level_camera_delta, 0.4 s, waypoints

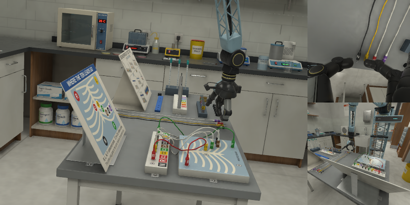R 343 442 1649, -3 99 12, -14 -12 98, 25, tips 0 -25 158, 30 125 157, 0 23 160, -30 124 157. Camera 1298, 2 24 97, 100 -9 0

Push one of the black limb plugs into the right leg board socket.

R500524501501496499499t500499501i500500500m500500500
